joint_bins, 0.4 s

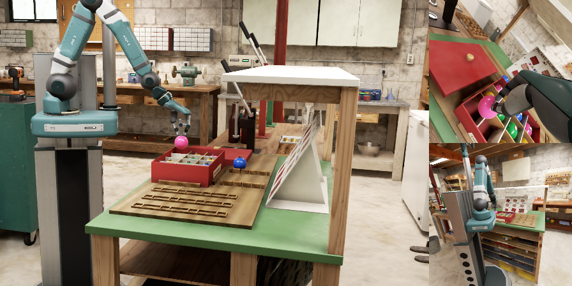R joints -82 15 136 -10 -1, 110 449 994, 1 3 -100, 14 99 4, 1, tips 15 36 125, 16 59 126, 6 44 68. Torso joints 689. Base. Camera 1797 217 1308, -96 21 -20, 21 98 3

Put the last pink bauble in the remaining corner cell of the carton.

125 151 129 106 128 0 128 128 128 128 128 128 128 128 128 128 128 128 128
